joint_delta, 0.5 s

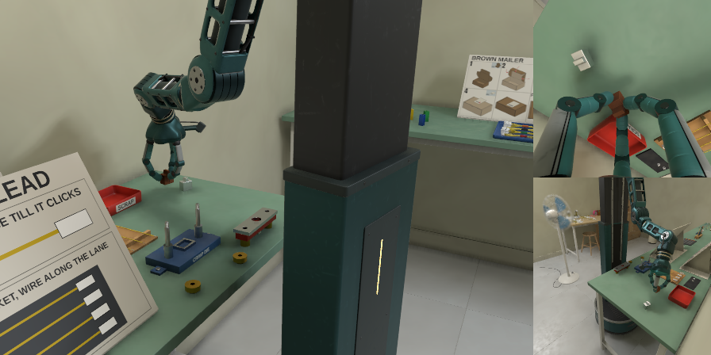R joints 9 16 69 -34 -62 -118, 498 -119 74, 0 0 -100, -50 87 0, 22, tips 0 -23 152, 9 5 148, -21 12 152. Torso joints 828. Base. Camera -501 668 514, 61 -72 -34, -76 -65 1

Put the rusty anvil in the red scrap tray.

R502495509502499496485t500513494i498497499m513486492 B574507613
